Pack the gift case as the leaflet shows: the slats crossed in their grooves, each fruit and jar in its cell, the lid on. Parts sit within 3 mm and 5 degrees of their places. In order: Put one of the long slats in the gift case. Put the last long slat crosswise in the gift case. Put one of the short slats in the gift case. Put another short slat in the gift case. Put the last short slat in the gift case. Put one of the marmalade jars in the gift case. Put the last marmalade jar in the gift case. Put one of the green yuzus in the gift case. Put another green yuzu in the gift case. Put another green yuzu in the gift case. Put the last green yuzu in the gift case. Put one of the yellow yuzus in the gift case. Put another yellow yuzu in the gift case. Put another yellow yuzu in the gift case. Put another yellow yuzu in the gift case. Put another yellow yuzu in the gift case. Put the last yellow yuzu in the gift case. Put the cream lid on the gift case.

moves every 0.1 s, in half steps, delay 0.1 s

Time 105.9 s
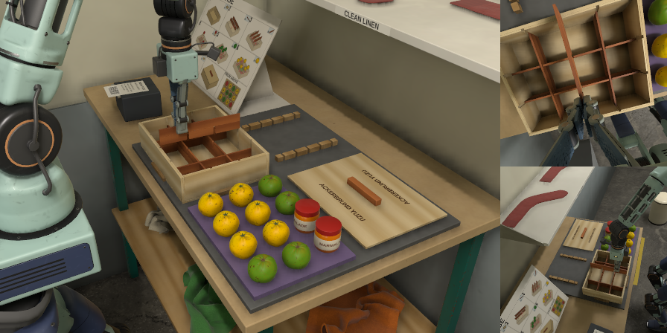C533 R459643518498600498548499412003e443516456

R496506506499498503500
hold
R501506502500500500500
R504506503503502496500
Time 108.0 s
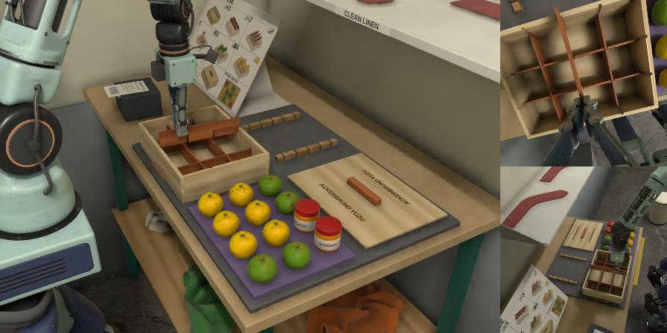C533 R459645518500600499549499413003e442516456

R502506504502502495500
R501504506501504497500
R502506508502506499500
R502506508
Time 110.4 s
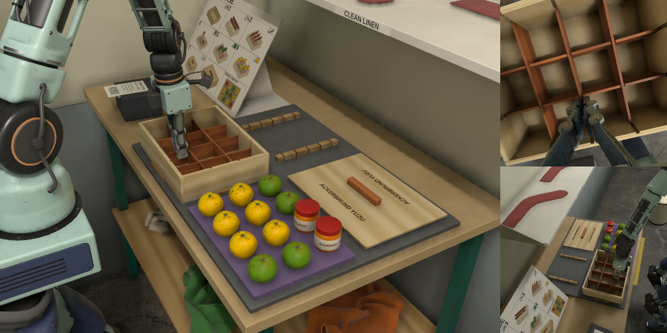C533 R458660518506600503548500412003e442520464

hold
hold
hold
hold
R500480500
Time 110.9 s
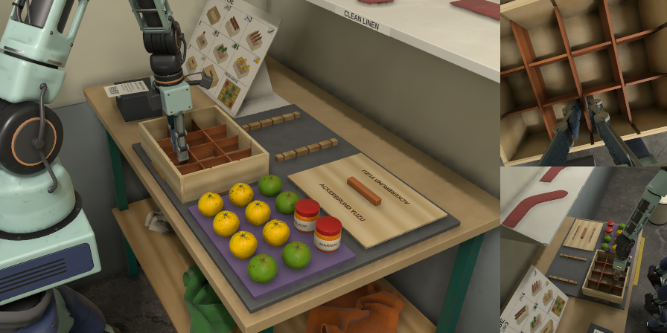C533 R458660518506600503548500412015e442521464

R504460498
R513456490500494500500
R524464476498488501504
R547468454498484501500
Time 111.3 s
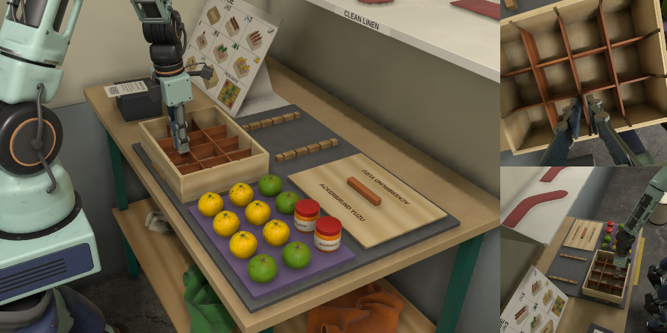C533 R459654517506600504549500413015e441517459

R565468436498480501515
R579472423496480502500
R582476420496480502518
R584478419496478502500
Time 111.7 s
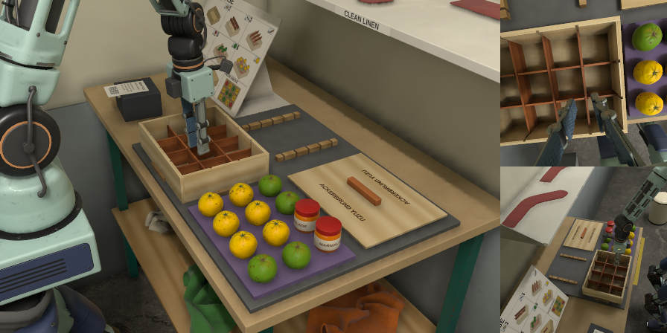C533 R472647504505600503561500420030e444513447

R584480419496478502522
R586482420497476499500
R585486418497474499515e525500455
R585492416498474501500
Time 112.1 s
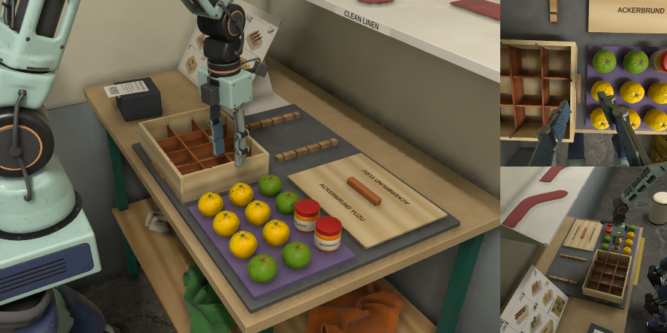C533 R493642484503600502575499434060e450512434

R586498416498476501500
R585502418498476501500
R584504419496476502500
R585508416497478499500
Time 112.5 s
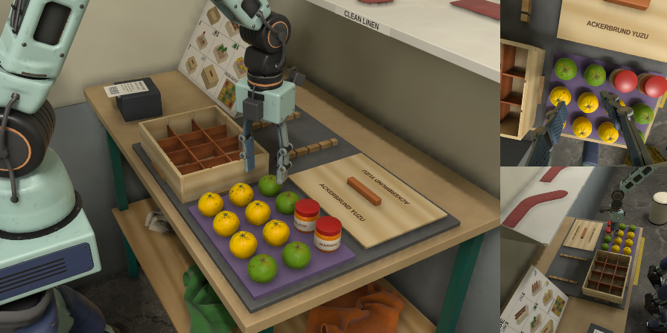C533 R512641466501600502586500449064e458515426

R585512416497480499500
R580516421498480501500
R576522427498478501500
R555524448499482498500
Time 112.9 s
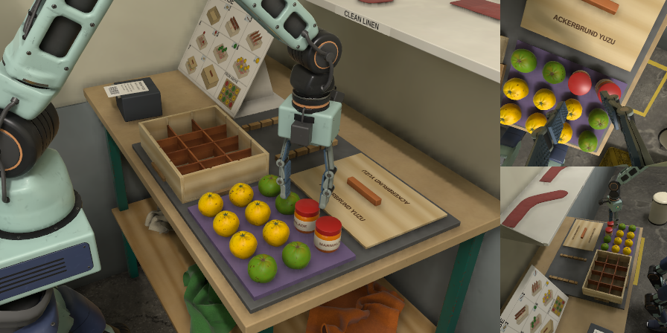C533 R530644448499600501593501463064e469522418

R533522467499486498500
R514514487499492498500
hold
hold
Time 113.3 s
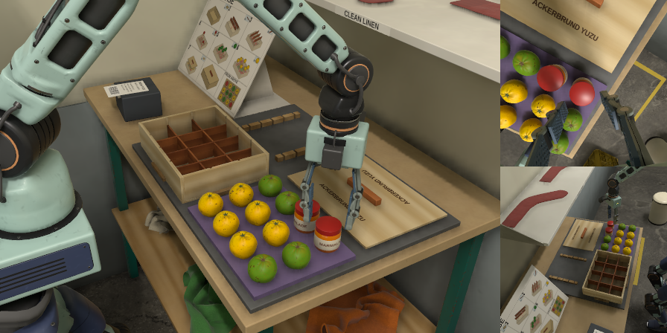C533 R536648442500600501596501472064e472525415

hold
R499510503
R500520504
R500524504
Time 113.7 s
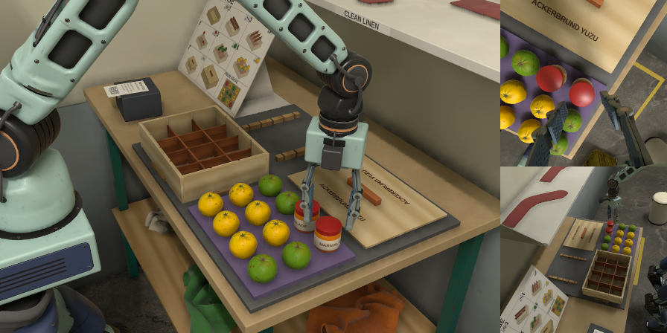C533 R536650442500600500596500472064e473525416

R501520502
R499512498
hold
R500500500
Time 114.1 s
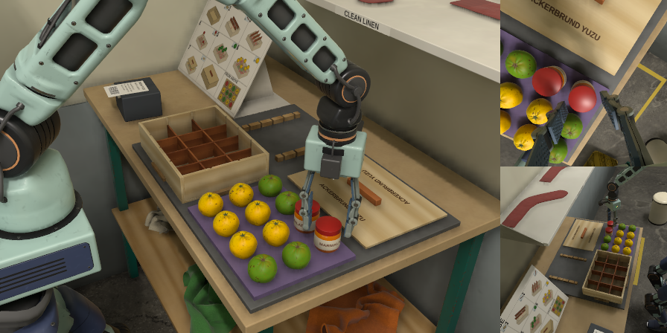C533 R536653443500600500596500472064e475527416

R500500500500500500478
hold
R500500500
hold
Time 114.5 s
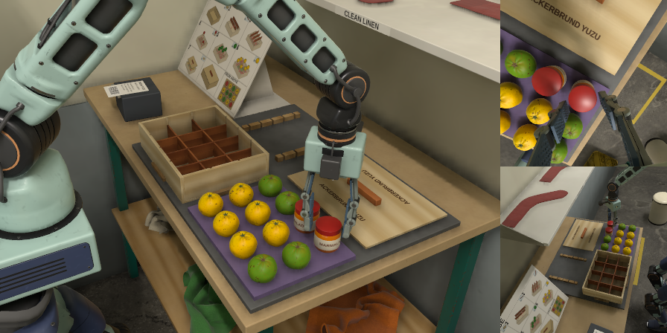C533 R536653443500600500596500472048e475527416

hold
hold
R500500500500500500493
R500500500500500500504
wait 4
R500480500
R499456503
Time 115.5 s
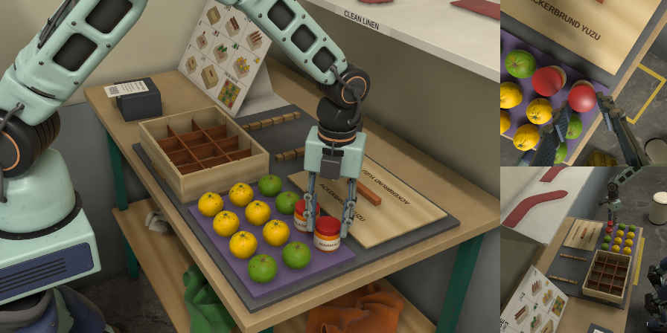C533 R536653443500600500596500472048e474526416

R493430512497500499500
R484416527494500496500
R468424555489500494500
R452444577484500494500
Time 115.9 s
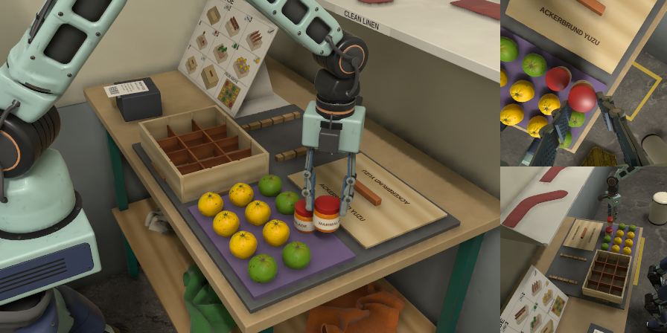C533 R534640446501600498596498472048e467520418

R442470593482500495500
R435488601484500499500
R431500603488500503500e497506550
R430504601494500505500e505512544
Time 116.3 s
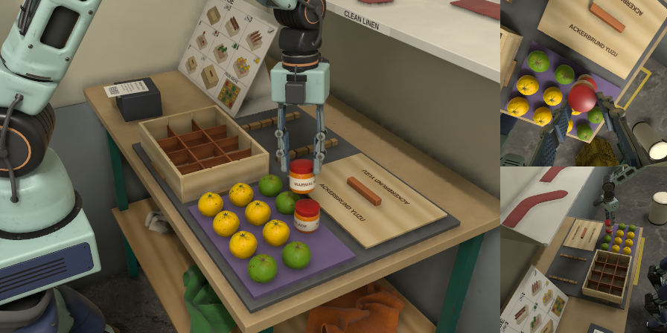C533 R520632468505599484596491472048e459517433

R428504602498502510500
R428500602502502514500
R428502602505502515500
R427502604509500515500
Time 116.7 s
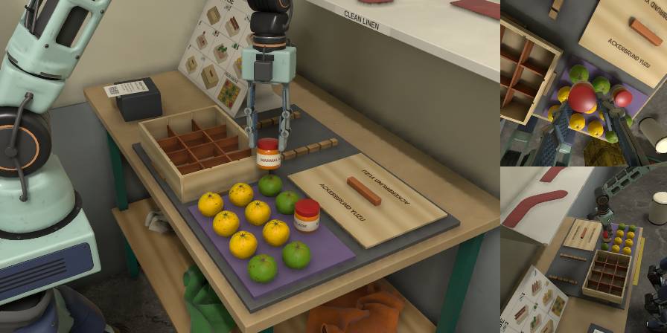C533 R505632490497598483596498472048e461520443

R433504606510500513500
R437506607511502508500
R441510609510502502500
R443510610513500499500
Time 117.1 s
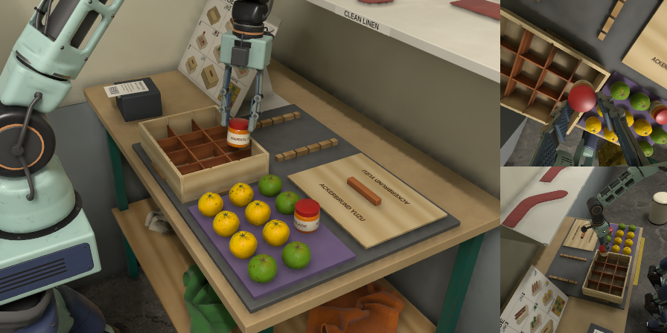C533 R492634510489599488595507471048e462524450

R444512612511500495500
R446516611509500491500
R451520609510500489500
R458524599510500489500
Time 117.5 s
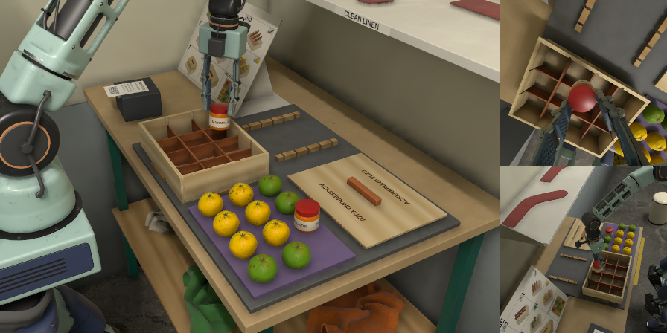C533 R479637535493600495596505471048e460529463

R470524573507500492500e490530544
R482524546504500494500
R492514521
hold
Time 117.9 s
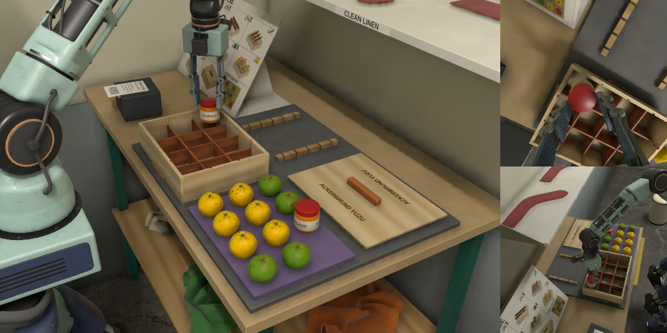C533 R472643552500600499596500472048e456536475

R502498499
hold
R500502500
R500514500
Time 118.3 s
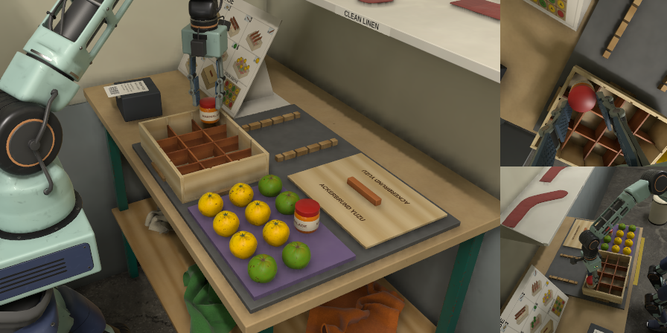C533 R472643552500600500596500472048e456536474

R498530501
R498540501502500499500
R500542500
R500536500
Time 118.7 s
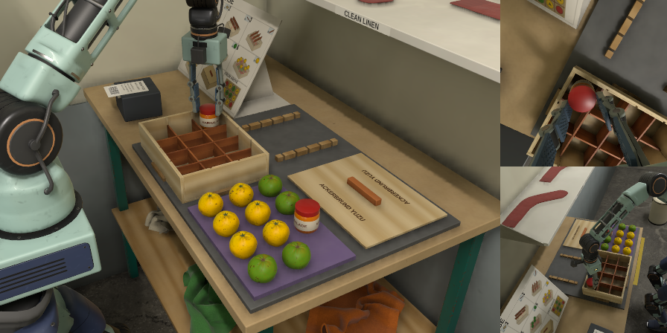C533 R472650553500600500596500472048e457539477

R500528500500500500510
R500514500500500500505
hold
hold
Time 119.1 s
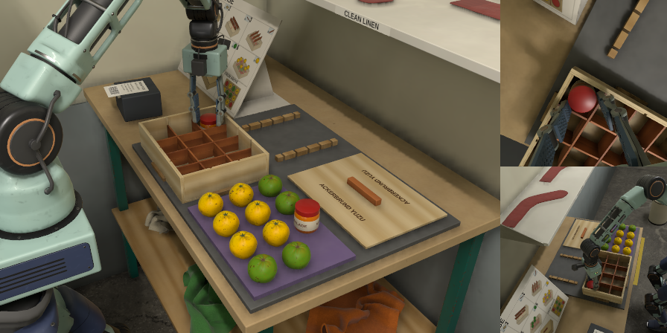C533 R472654553500600500596500472053e458541478

hold
hold
R500478500
R501458497
R506454489
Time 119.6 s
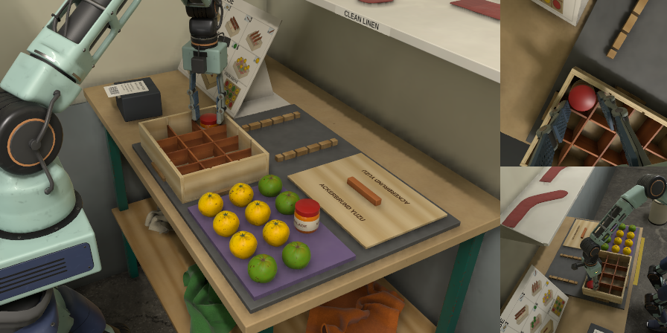C533 R472651553500600500596500472053e458540477

R516458477
R532462450
R547464425500500500503
R558468407
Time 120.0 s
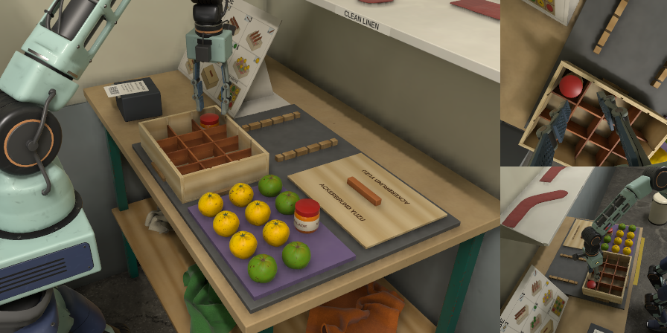C533 R477642545500600500596500472053e457534471

R561472403498500501504
R562476401
R562480401498500501503
R562484401
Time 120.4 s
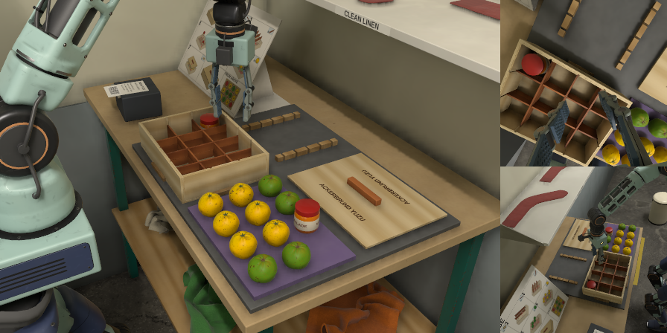C533 R492636520500600501596500472062e459522451

R563490398e509480439
R563498398
R564506400
R564514400
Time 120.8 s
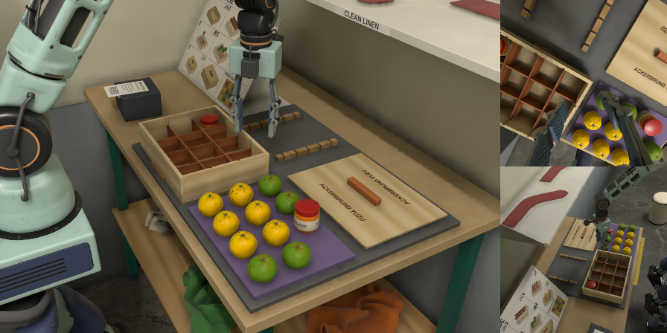C533 R504635501500600501596500471062e460519441

R565520397
R565524397
R561526403
R559530404
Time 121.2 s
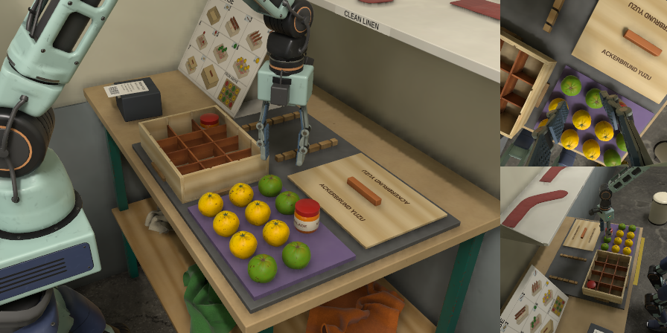C533 R519640476499600500596501472062e465520429

R555534410
R540534435
R524528462
R510516484
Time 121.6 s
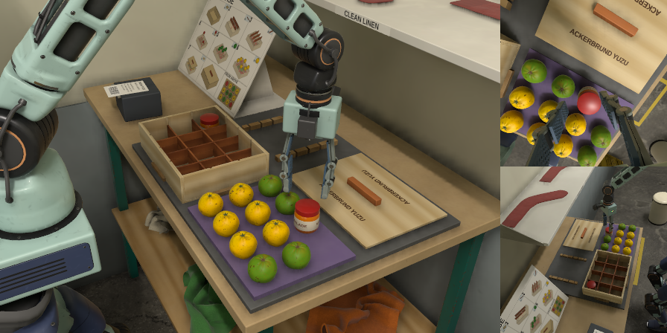C533 R528647462499600500596501472062e471523424

hold
hold
hold
R500512500
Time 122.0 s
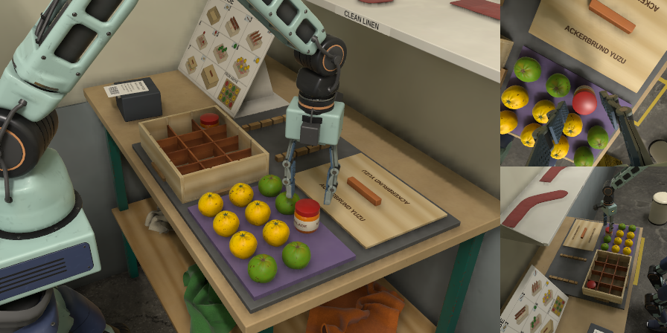C533 R529648461500600500596500471062e471524424

R501522502
R499526503
R500522500
R500514500
